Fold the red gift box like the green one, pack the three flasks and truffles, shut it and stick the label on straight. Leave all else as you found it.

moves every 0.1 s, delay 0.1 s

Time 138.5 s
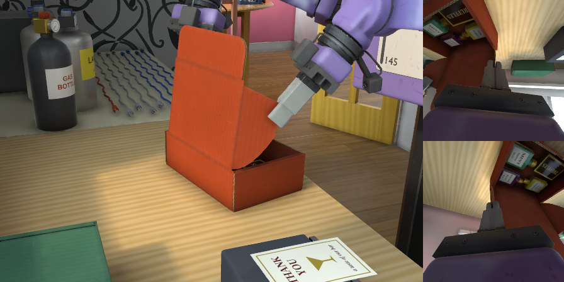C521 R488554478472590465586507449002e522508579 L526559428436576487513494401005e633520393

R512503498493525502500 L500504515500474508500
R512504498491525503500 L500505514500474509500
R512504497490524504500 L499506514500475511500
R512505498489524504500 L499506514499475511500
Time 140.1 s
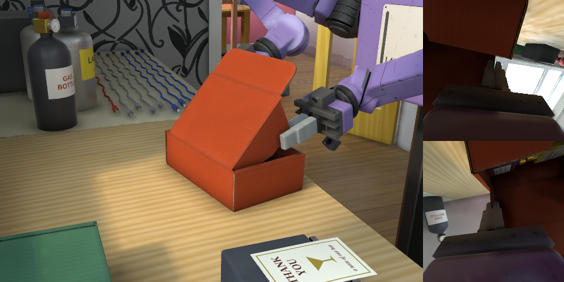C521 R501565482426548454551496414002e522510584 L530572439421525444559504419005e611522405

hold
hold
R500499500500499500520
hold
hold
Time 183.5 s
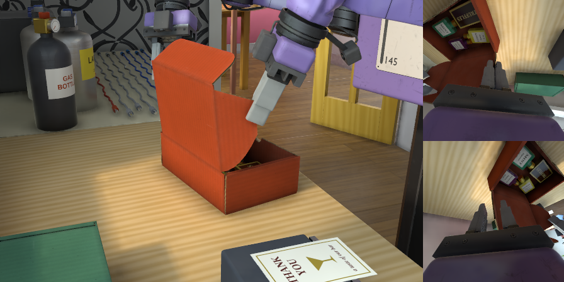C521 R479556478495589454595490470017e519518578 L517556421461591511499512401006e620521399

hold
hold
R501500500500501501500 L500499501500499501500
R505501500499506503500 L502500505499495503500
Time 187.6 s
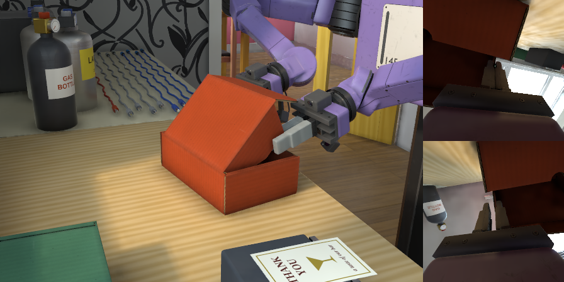C521 R501569490420532449555507417030e521523590 L527573437419529450555508417006e616524401

R466480541522495487500
R477477529522492488500
R487472515522489490500
R494470503522487492500
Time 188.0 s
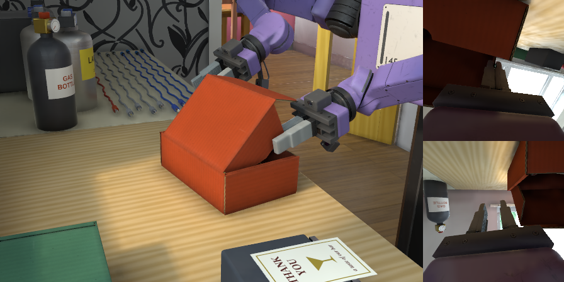C521 R494563498428551453562517423030e531521607 L527573437419529449555508417006e616524401

R498468497522486493500
R500467494522485494500
R500467494523485494500
R500467494523485494500
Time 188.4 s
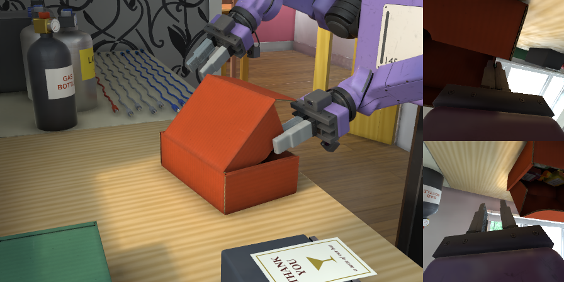C521 R493553497439566457574528439030e532513605 L527573437419529449555508417006e616524401

R499467494523485493540e497470477
R499467494522485493540e497471474
R500469493522484493539e497472472
R503476489520483492500e496474469
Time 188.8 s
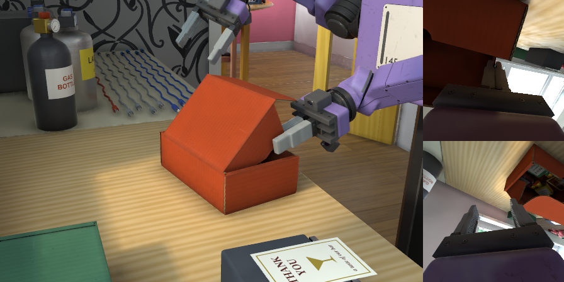C521 R492542495451581467585536462084e531504598 L527573437419529449555508417006e616524401

R507484485519482492500e495478467
R511494479516481490500
R514502476515480490500
R516506473513479489500
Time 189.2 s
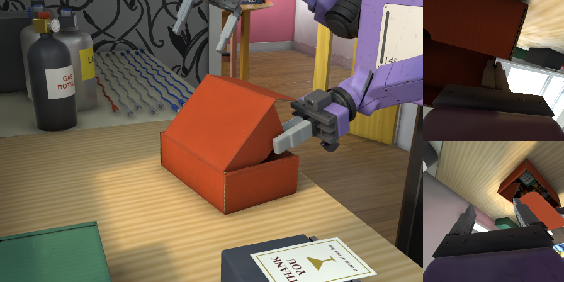C521 R495540489466590474594532486084e529498587 L527573437419529449555508417006e616524402

R517508472513479488500
R517509472513478488500
R517509473513478488500
R517509473513478488500
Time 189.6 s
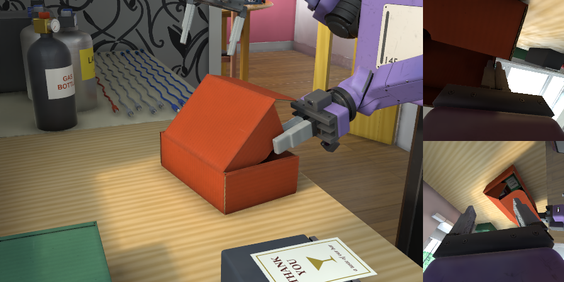C521 R500542482481596480597521509084e527495575 L527573437419529449555508417006e616524402

R517509473512479488500e494503454
R517508473512479489500e496505452
R517508473512479489500
R516508474512479489500
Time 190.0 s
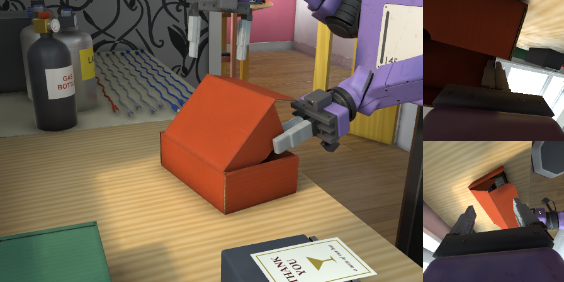C521 R505545474496600491594507533084e526496560 L527573437419529449555508417006e616524401

R516509473513479488500
R516518471513483485500
R517526469513487484500
R513525475509492487500
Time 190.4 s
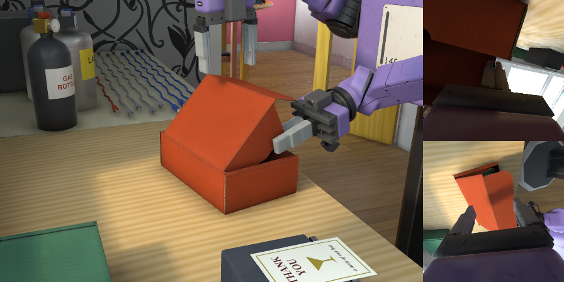C521 R510549465511599506586487550084e528500542 L527573437419529449555508417006e616524401

R508516485505496492500
hold
hold
hold
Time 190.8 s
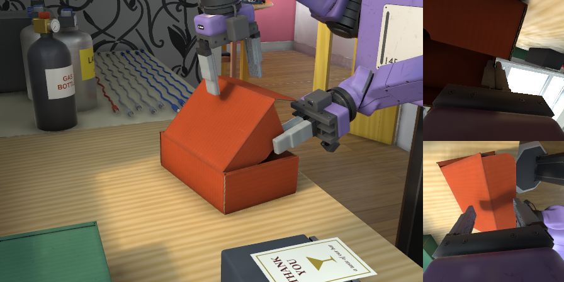C521 R512553461518598511583479552084e529503535 L527573437419529449555508417006e616524401

L500500500
R500501500
R499506501502501499500
R499512502503501498500
R497519501502501498500
R496523500500500501490e493512502
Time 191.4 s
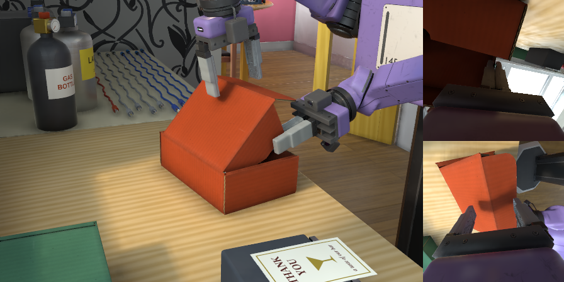C521 R512555462519597512583477551084e529504534 L527573437419529449555508417006e616524401

R494522498496500506500
R492519496493500511487
R491515495492500513500
R491514494493500512500
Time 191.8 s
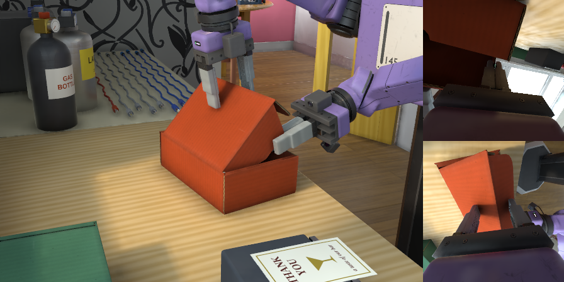C521 R510561461511599507584486552063e526506537 L527573437419529449555508417006e616524401

R492510495495500508500
R495507497
hold
hold
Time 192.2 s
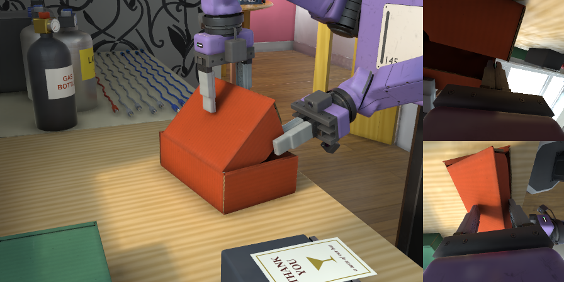C521 R508563460505600504585493552064e526506539 L527573436419529449555508417006e616524401

hold
hold
hold
hold
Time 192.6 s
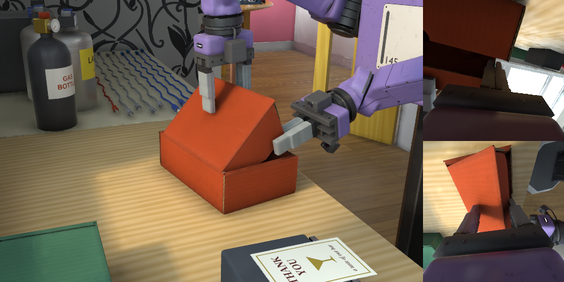C521 R508563460505600503585494553064e526506539 L527573437419529449555508417005e616524401

L500499501499500500510
L500499500500500500509
hold
R500502499500500501500 L504499500
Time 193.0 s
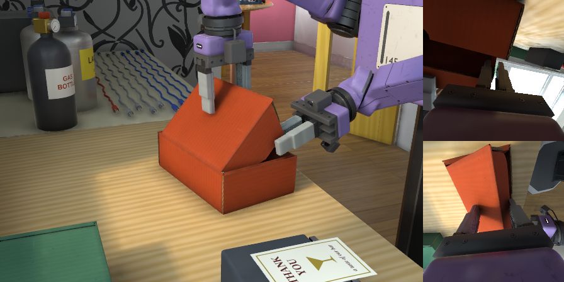C521 R508563460505600503585494552064e526506539 L527573437419529449555508417014e616524402

L510497501500500500500
L521493507
L531491512
R500503500499500502500 L539491500
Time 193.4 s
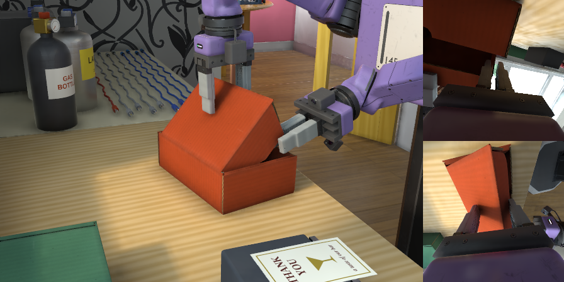C521 R508563460504600503585495552064e526506539 L530572438419529450555508417014e617523400

R501505500498500503500 L542493480500500499500
R503510502495500509500 L533495466497503495500
R505515504492500514500 L521496464494507490510
R507520505489500519500e493495532 L508496468491511486500
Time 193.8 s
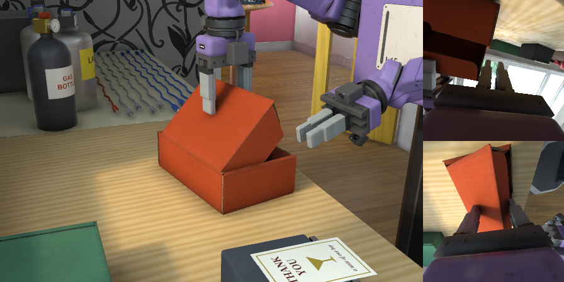C521 R508565460499600500585501552064e525505543 L542569433419530450554506416019e630519395

R507523506487500521500 L502495472490514483500
R507524505486499522500 L499495474489515482500
R506524504486499522500 L499495474489515482500
R507518503491499514500 L500495474489515482500
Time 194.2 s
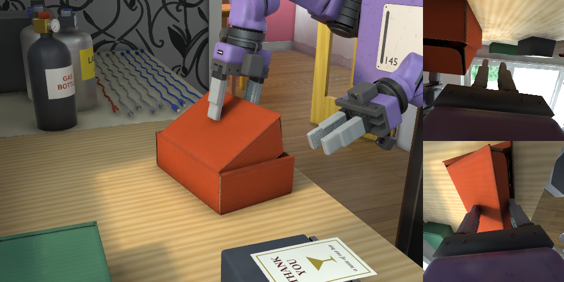C521 R510572461474595485581530550064e523503552 L543568423418541459539486409024e644513392

R507511503497499503510 L500495473489515482500
R507505503503499494500 L500495473489515482500e530489501
R505501504506500490500 L500494473489515482500e525488503
R508501505509500485500 L500495473488515482500e519489504
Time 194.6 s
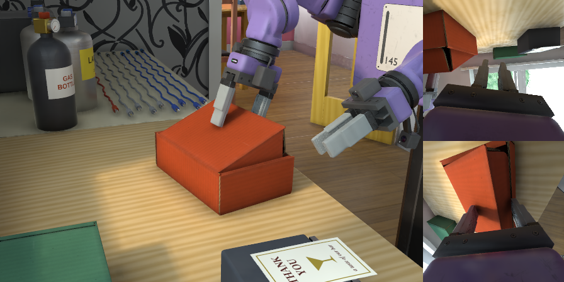C521 R512575462471594483580534550074e523503553 L543567416421551466522471407024e653509393

R510500507512500481516 L500494473488515482500e515487505
R511502506513500479500 L501494473488515482500
R508503504512500480500 L501494473489515482500
R506508503509500484500 L501494472488515482500
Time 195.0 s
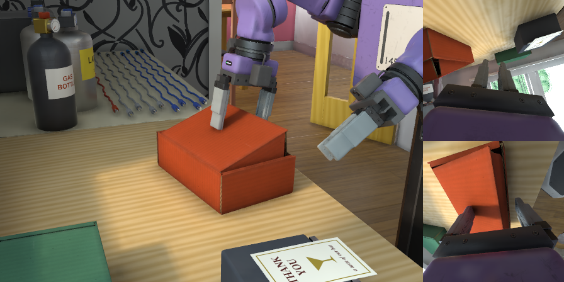C521 R515574464489599494584513552091e523505549 L543565408427561471501458409024e658505394

R504511502506500490500 L501494472488515483500
R503510502 L501495478490512488500
R502508501
hold
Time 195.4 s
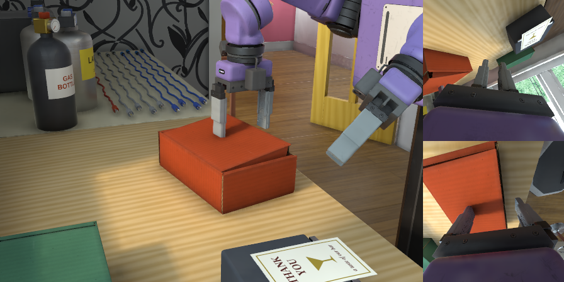C521 R516577464499600500585501552091e523506547 L544563400433570474479449416024e659501396

hold
hold
L499501500500500499500
hold
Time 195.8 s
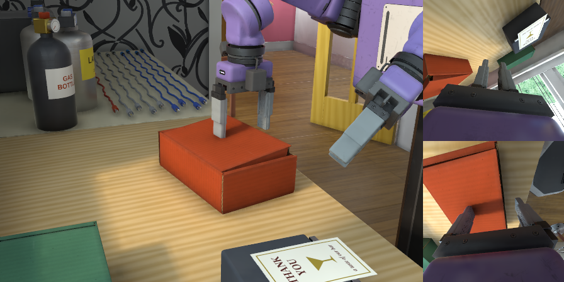C521 R516577464498600499585502552091e523506547 L544563399434570474478449417024e659501396

hold
hold
R501510501e497508498 L500501490494505499500
R501515501 L500501480488510499500
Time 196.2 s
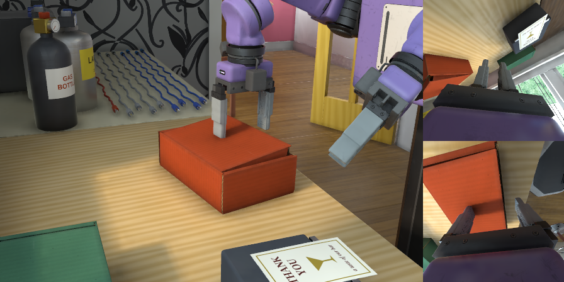C521 R516577464498600499585502552090e523506547 L544563399434570474477448418024e658501396

R501516501 L500502471483514499500
R501513500 L499503468481516500500
R500500500 L498504467481516500500
R497486500 L498504467481516501500
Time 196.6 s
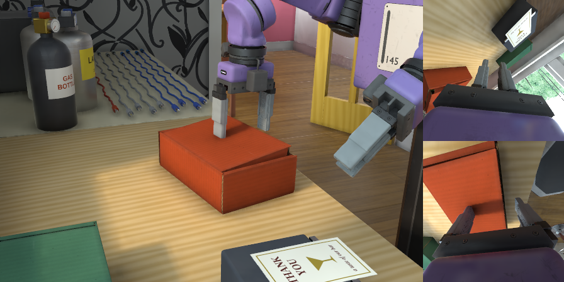C521 R516577464497600498585504552090e522507548 L544564389429565472464433436024e662504394

R486474503 L499504467481516501500
R474464506e502493504 L500502468480517501500e514516495
R466461511 L501502469480517501500
R461462513 L501504468479516501500
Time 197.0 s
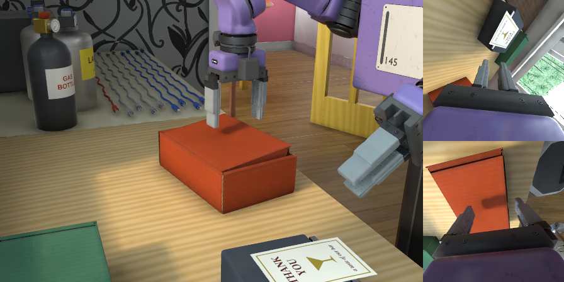C521 R509567466499600500585500553090e523505548 L544564379424558472455421458024e666509393

R458464513 L500513462479515502500
R460466512 L500520458479513503500
R471475509 L501519466485510502500
R483485505 L502513479
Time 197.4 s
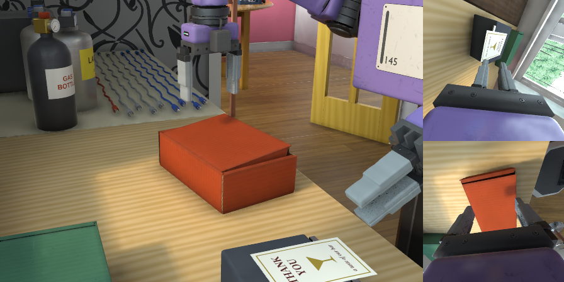C521 R498558469500600500585500552090e524503549 L544569369419552471453414479024e667514392

hold
hold
hold
hold
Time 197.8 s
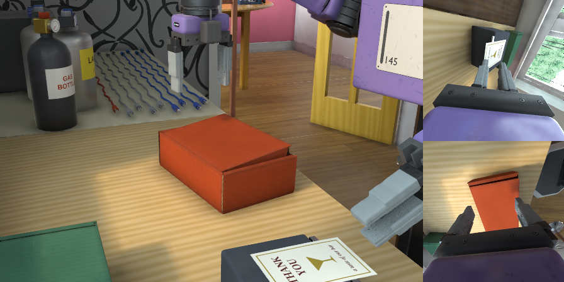C521 R496557470500600500585500552090e524503549 L544570367418551472452414483024e667515392

L499492511506495501500
L499485522513490502476
L499479532519486503500
L500479535521485503500
L499484534522485503500
